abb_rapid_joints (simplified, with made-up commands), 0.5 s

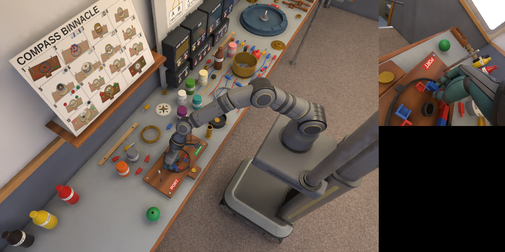R joints -25 54 18 74 25 33 -73, 462 400 39, 3 -1 -100, 6 100 -1, 7, tips 13 28 105, 20 47 106, 5 49 106. Torso joints 527. Base. Camera 165 735 1069, 28 -45 -85, -83 -55 1
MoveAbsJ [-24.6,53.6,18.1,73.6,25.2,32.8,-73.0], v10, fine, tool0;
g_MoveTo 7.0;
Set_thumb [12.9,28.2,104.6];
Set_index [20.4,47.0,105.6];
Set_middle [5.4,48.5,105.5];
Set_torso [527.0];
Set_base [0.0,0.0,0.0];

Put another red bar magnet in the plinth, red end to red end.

MoveAbsJ [-22.8,53.9,19.9,74.7,26.3,31.6,-75.2], v20, fine, tool0;
g_MoveTo 8.1;
Set_thumb [13.0,27.3,104.6];
Set_index [20.3,48.6,105.7];
Set_middle [5.4,49.6,105.7];
Set_base [-0.1,-0.2,0.0];
